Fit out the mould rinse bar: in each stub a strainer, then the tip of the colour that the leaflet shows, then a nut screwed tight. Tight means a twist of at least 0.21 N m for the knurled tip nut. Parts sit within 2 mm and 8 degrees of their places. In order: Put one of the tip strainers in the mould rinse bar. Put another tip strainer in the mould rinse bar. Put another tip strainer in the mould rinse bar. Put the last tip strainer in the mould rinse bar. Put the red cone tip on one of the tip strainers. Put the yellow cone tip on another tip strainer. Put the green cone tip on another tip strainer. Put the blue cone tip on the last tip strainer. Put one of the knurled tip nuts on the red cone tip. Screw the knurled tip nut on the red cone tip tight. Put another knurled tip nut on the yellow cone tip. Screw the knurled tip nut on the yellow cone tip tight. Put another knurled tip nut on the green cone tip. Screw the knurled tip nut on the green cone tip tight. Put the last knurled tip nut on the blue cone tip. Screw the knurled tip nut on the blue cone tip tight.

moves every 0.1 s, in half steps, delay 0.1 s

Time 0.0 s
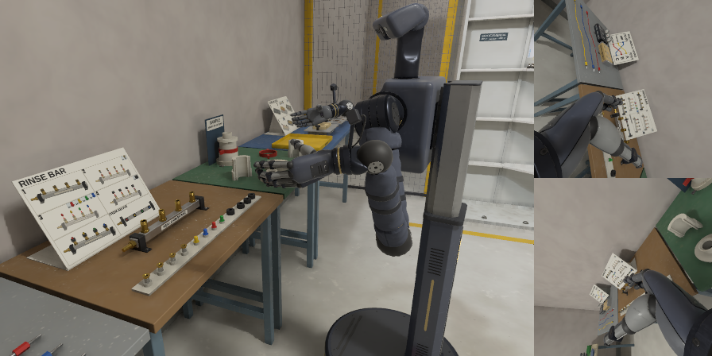C519 R535550603452485414416535541096t515488623i521606624m504606625r487607622l472604602e644597636 L504552446434496575572467561096t515512623i521394624m504394625r487393622l472396602e582615456

hold
B500500502
B500500506
B500500513
B500500520
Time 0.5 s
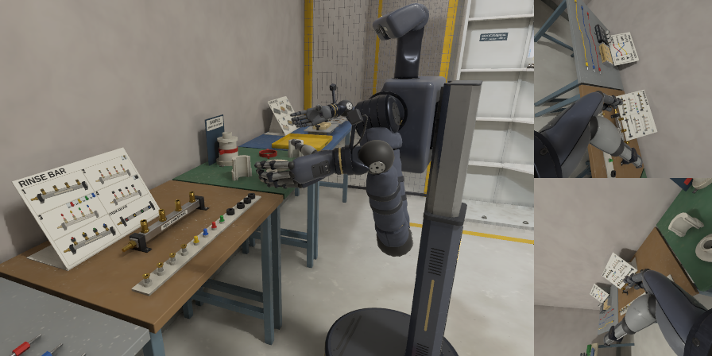C519 R534550602453485413415535540096t515488623i521606624m504606625r487607622l472604602e643597636 L505552445434496575571467561096t515512623i521394624m504394625r487393622l472396602e582615456

L500500498 B500500527
R498500498 B500500533
B500500539
B500500544
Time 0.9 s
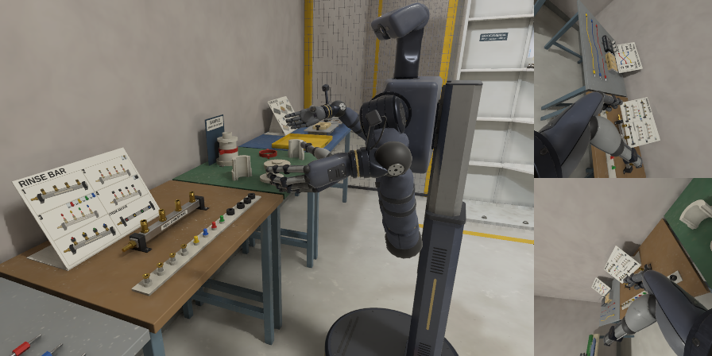C519 R527550595460485409412535533096t515488623i521606624m504606625r487607622l472604602e635597637 L512552436428496569566467567096t515512623i521394624m504394625r487393622l472396602e587615454

B500500550
L502500498 B500500555
B500500560
B500500565
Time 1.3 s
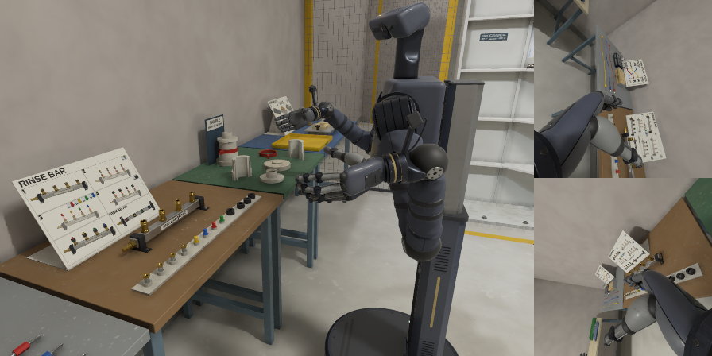C519 R517550580474485404408535519096t515488623i521606624m504606625r487607622l472604602e618597639 L526552421418496557555467577096t515512623i521394624m504394625r487393622l472396602e597615450

B500500569
B500500573
B500500576
R500500498 B500500579
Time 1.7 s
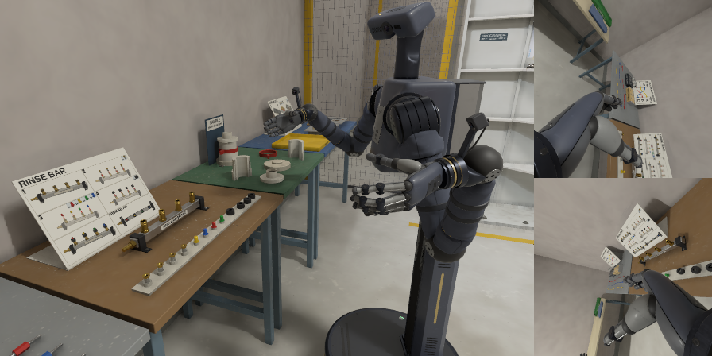C519 R508550559495485401406535500096t515488623i521606624m504606625r487607622l472604602e595597637 L549552404408496539538467586096t515512623i521394624m504394625r487393622l472396602e612615448

B500500582
B500500584
B500500586
B500500587
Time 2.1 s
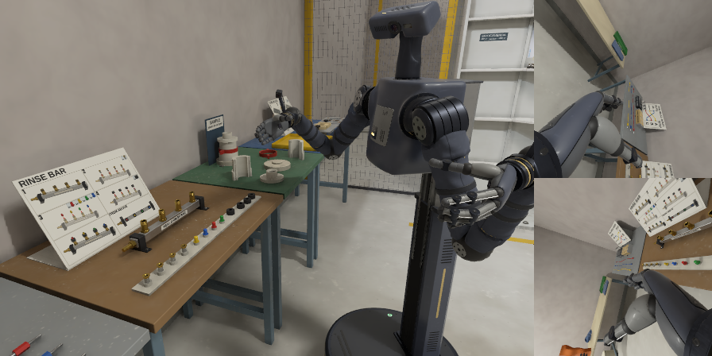C519 R502550531519485403409535477096t515488623i521606624m504606625r487607622l472604602e568597628 L579552392401496515516467593096t515512623i521394624m504394625r487393622l472396602e630615449

B500500587
B500500587
L502500500 B500500587
B500500587
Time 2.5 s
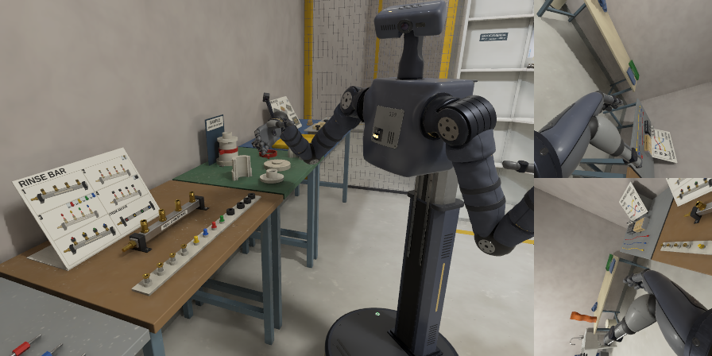C519 R503550502543485411418535455096t515488623i521606624m504606625r487607622l472604602e542597613 L614552387401496490492467594096t515512623i521394624m504394625r487393622l472396602e648615455

B500500585
B500500583
B500500580
B500500577
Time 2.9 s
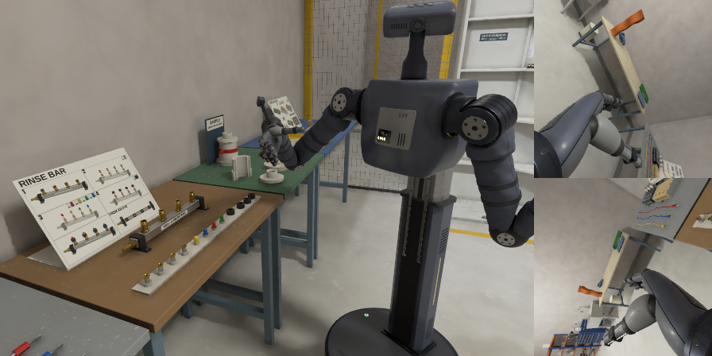C519 R512550474564485424432535436096t515488623i521606624m504606625r487607622l472604602e522597591 L648552391406496465469467589096t515512623i521394624m504394625r487393622l472396602e664615465

B500500574
B500500570
L498500500 B500500566
B500500561
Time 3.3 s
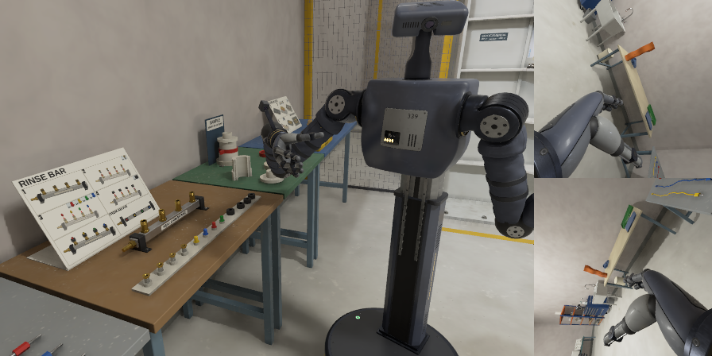C519 R525550453578485440447535423096t515488623i521606624m504606625r487607622l472604602e509597569 L675552400416496446450467580096t515512623i521394624m504394625r487393622l472396602e675615477

B500500556
B500500551
B500500546
R498500502 B500500540
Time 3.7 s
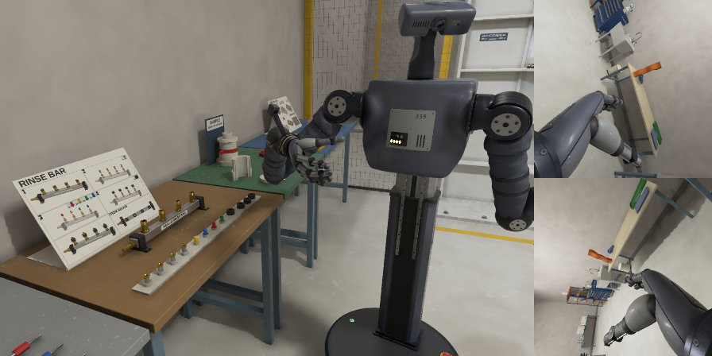C519 R537550439587485453460535415096t515488623i521606624m504606625r487607622l472604602e503597550 L694552412426496433438467571096t515512623i521394624m504394625r487393622l472396602e682615488

B500500534
B500500528
L498500498 B500500521
B500500514
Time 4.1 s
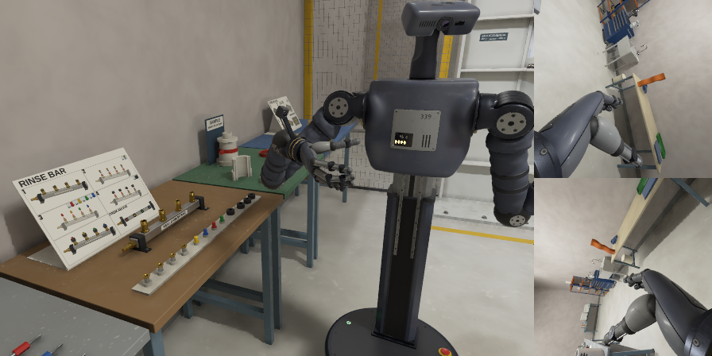C519 R545550432591485462469535412096t515488623i521606624m504606625r487607622l472604602e500597538 L704552420432496426432467565096t515512623i521394624m504394625r487393622l472396602e685615495

B500500508
R498500502 L498498500 B501500501
B507500491
B515500480
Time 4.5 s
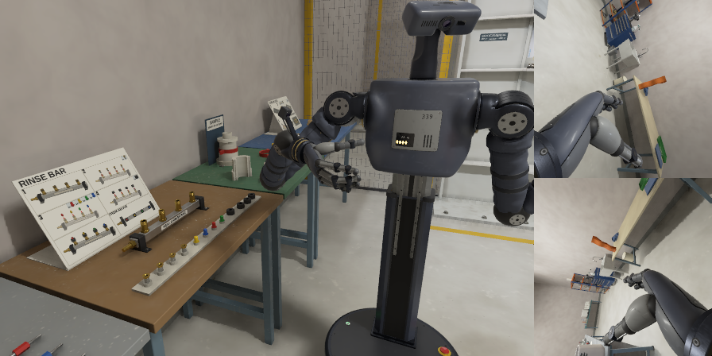C519 R547550431592485463470535411096t515488623i521606624m504606625r487607622l472604602e500597535 L706552421434496425430467564096t515512623i521394624m504394625r487393622l472396602e686615497

B523499469
B530499459
R497502497 L495500495 B538498450
B544498442
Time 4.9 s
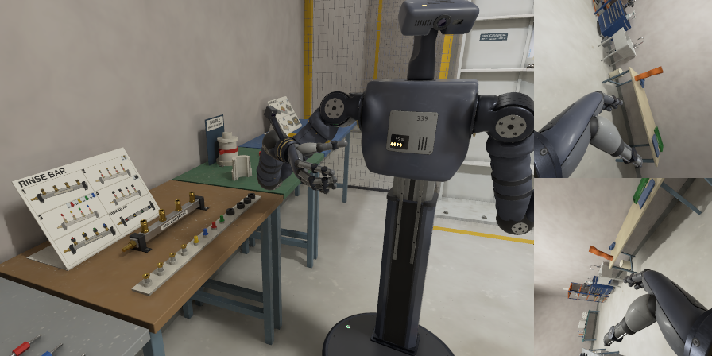C519 R533550429588485455462535415096t515488623i521606624m504606625r487607622l472604602e497597537 L691552403427496432437466570096t515512623i521394624m504394625r487393622l472396602e679615483

B550497435
R496500499 B554497429
B558496424
L496500499 B560495421
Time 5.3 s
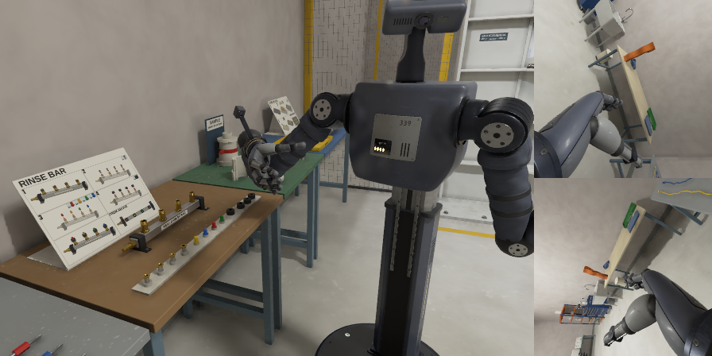C519 R505550428577486438446535424096t515488623i521606624m504606625r487607622l472604602e492597541 L655552371415496448452466581096t515512623i521394624m504394625r487393622l472396602e661615454

B562495419
B562495421
B561495422
R500500502 B558496424
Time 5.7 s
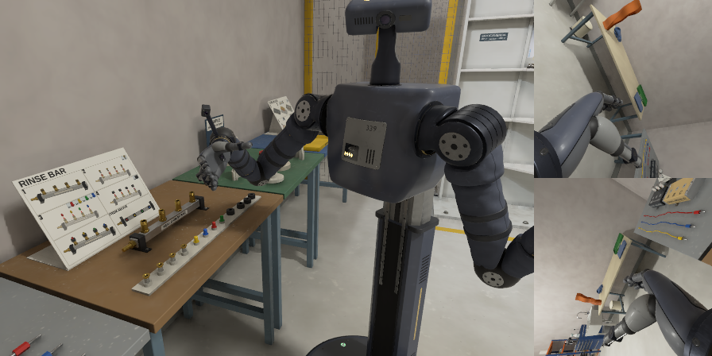C519 R472550435560486421429535439096t515488623i521606624m504606625r487607622l472604602e487597548 L603552344405496470473466590096t515512623i521394624m504394625r487393622l472396602e630615423

B555496429
B551496434
B546497440
B539498450
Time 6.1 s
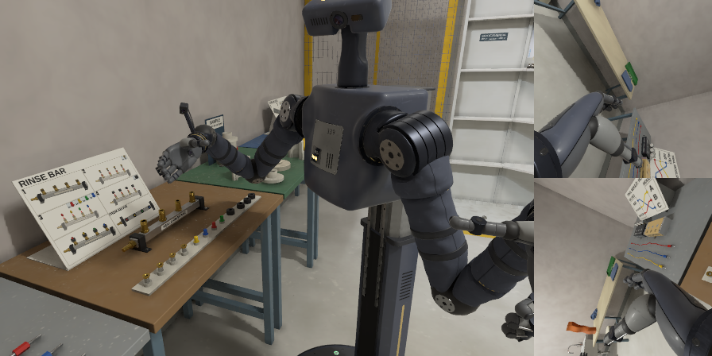C519 R446550448542485410418535456096t515488623i521606624m504606625r487607622l472604602e483597555 L554552330401496491493466594096t515512623i521394624m504394625r487393622l472396602e596615402

B532498459
L508498502 B525499468
B517499479
R504498499 B509499489
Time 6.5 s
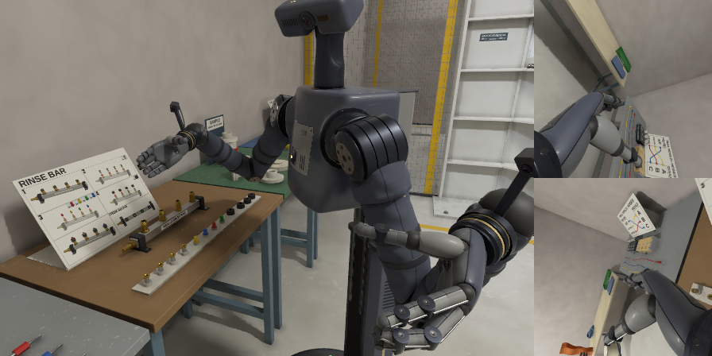C519 R432550456532485406413535465096t515488623i521606624m504606625r487607622l472604602e482597559 L527552328400496502503467594096t515512623i521394624m504394625r487393622l472396602e573615393

R505498497 L506500499
hold
hold
hold
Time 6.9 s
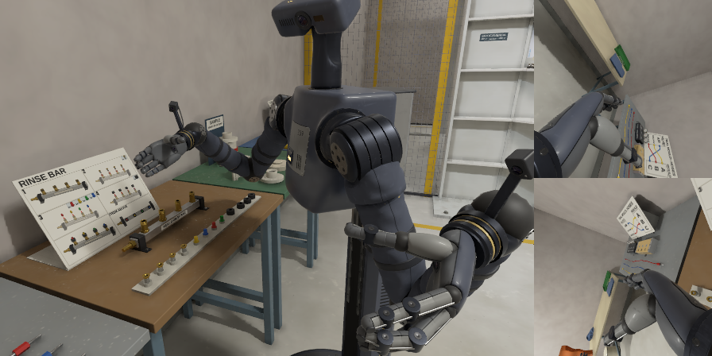C519 R431550457531485406413535466096t515488623i521606624m504606625r487607622l472604602e481597559 L525552328400496503504467594096t515512623i521394624m504394625r487393622l472396602e570615392

hold
hold
hold
B500500500
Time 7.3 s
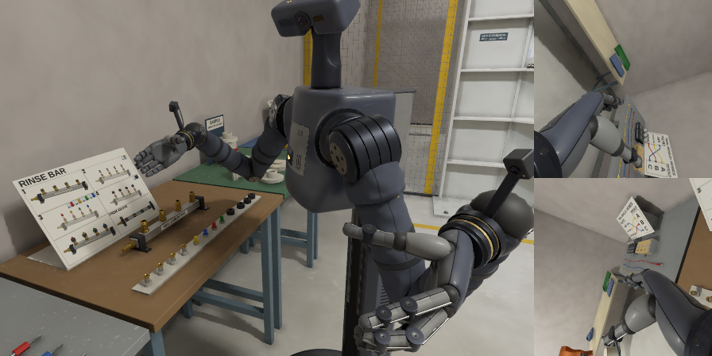C519 R431550457531485406413535466096t515488623i521606624m504606625r487607622l472604602e481597559 L524552328400496503504467594096t515512623i521394624m504394625r487393622l472396602e570615392

hold
R496498499499502504500
R493492496498504508500
R490486491499504512500e488494499
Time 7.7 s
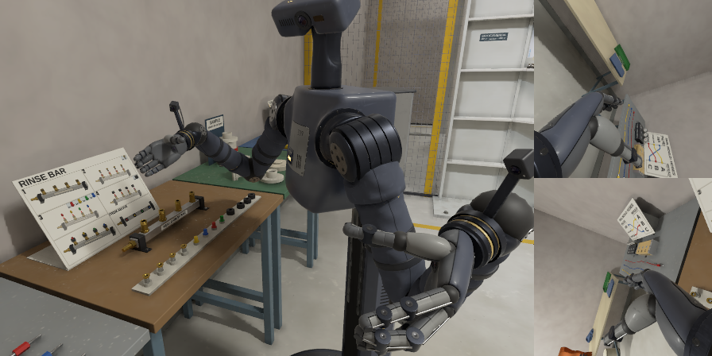C519 R430550457530486406412533467096t515488623i521606624m504606625r487607622l472604602e481597559 L524552328400496503505467594096t515512623i521394624m504394625r487393622l472396602e570615392

R486482489498506518500e483490502
R484476488497510524500e482490500
R483472486495512530500e480490497
R483464484496512536500e476486497
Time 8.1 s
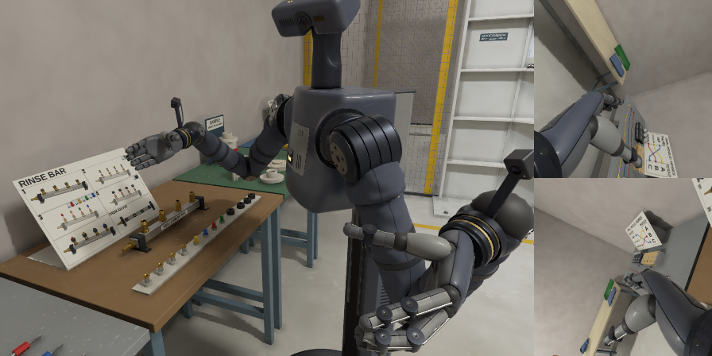C519 R427545454527488404406519471096t515488623i521606624m504606625r487607622l472604602e478596559 L524552328400496503504467594096t515512623i521394624m504394625r487393622l472396602e570615392

R486456482495514542500e472484496
R490450481493514548500e468482495
R497444479491512555500e466480494
R505440479490512561500e464476494
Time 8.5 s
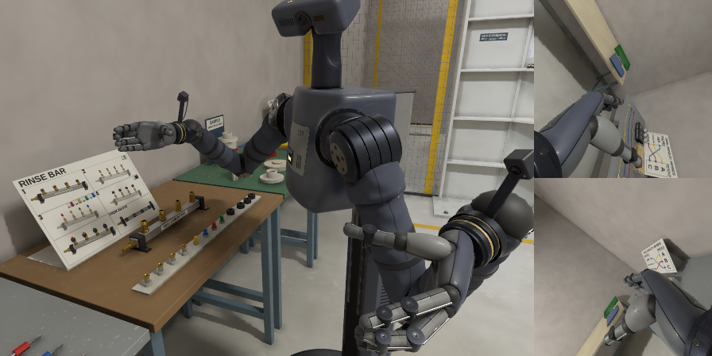C519 R424536450521492403403487480096t515488623i521606624m504606625r487607622l472604602e472592558 L525552328400496503504467594096t515512623i521394624m504394625r487393622l472396602e570615392

R517436477491510566500e464472494
R532436477490508572500e463470493
R549438474488506577500e463466493
R567446474489502584500
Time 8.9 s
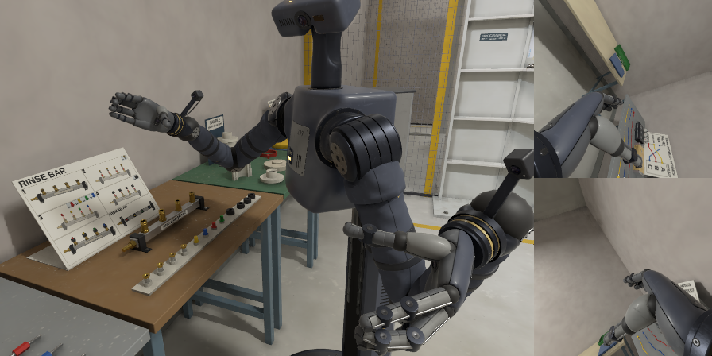C519 R429523445518495402421439489096t515488623i521606624m504606625r487607622l472604602e464586557 L524552328400496503504467594096t515512623i521394624m504394625r487393622l472396602e570615392

R584458474492496590500
R596478475491492594500
R608498477492488597500e466454496
R615524483496482600500e468452497
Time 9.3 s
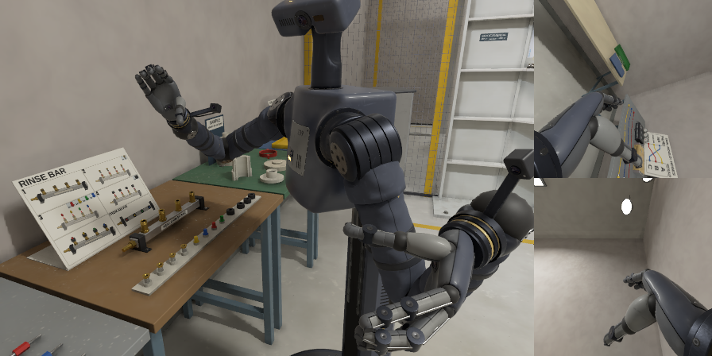C519 R448516440522501403477403494096t515488623i521606624m504606625r487607622l472604602e456577556 L524552328400496503504467594096t515512623i521394624m504394625r487393622l472396602e570615392

R615554491499474602500e469444501
R608584502505468604500e473440502
R593610515509464605500e477438503
R569632530515458604500e479436503
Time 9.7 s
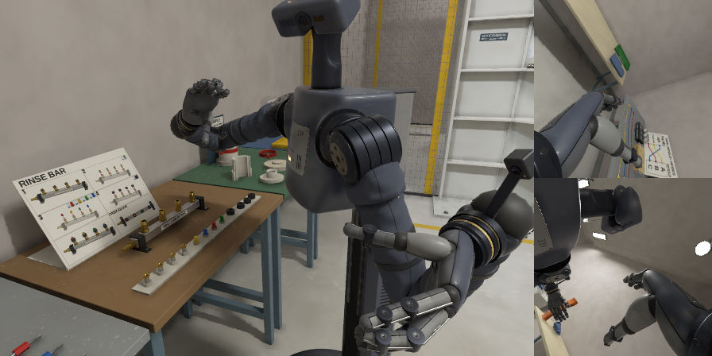C519 R472530439532523408551414497096t515488623i521606624m504606625r487607622l472604602e450566556 L525552328400496503504467594096t515512623i521394624m504394625r487393622l472396602e570615391

R540648548522454601500e481434502
R515656561527454596500e485436503
R503652560525454588500e485456493
R496642552521452581500e482470481
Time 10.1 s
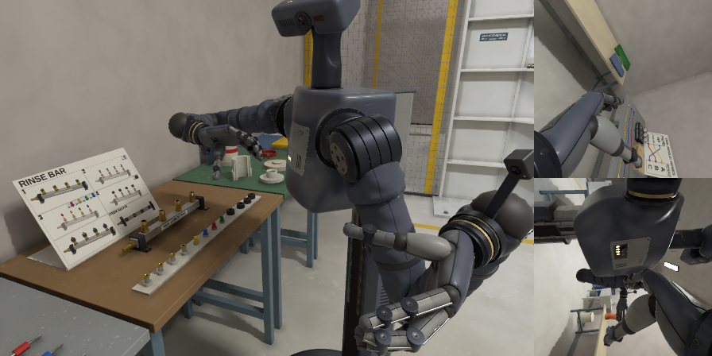C519 R479563450530559425594469513096t515488623i521606624m504606625r487607622l472604602e446553557 L524552328400496503504467594096t515512623i521394624m504394625r487393622l472396602e570615392

R487630546516448575500e478474472
R474618543510446572500e480478473
R462604543509444570500e482480473
R455590543510442566500e482480471
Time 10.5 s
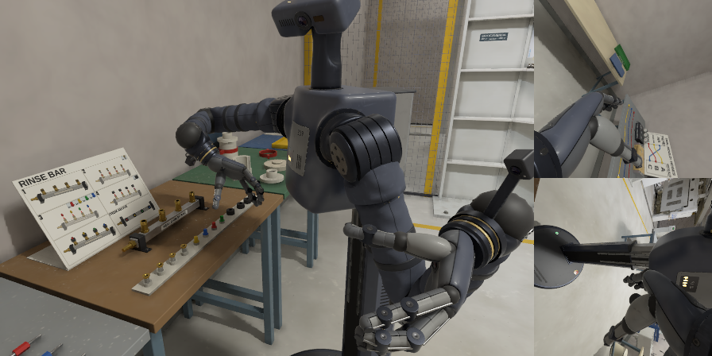C519 R475591460517578440586518548096t515488623i521606624m504606625r487607622l472604602e443548553 L524552328400496503504466594096t515512623i521394624m504394625r487393622l472396602e570615391

R447576543513440560500e482480471
R441564542516442557500e484480472
R438550537517444553500e485478476
R439538535517446549500e487478476
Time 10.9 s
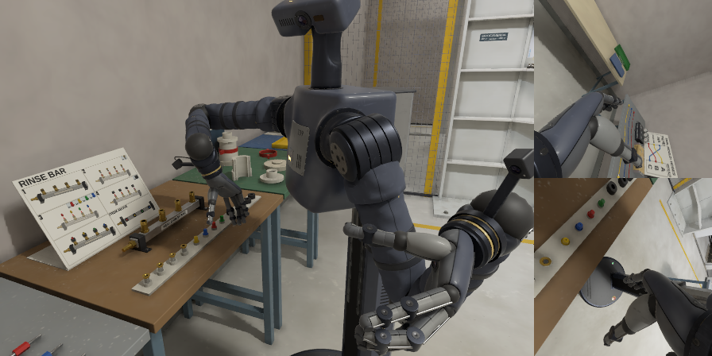C519 R463607470504588452544542580096t515488623i521606624m504606625r487607622l472604602e440544548 L524552328400496503504467594096t515512623i521394624m504394625r487393622l472396602e570615392

R438526531518448545500e488480479
R440516527519452543500e491482477
R444506522520454539500
R447500519520458537500
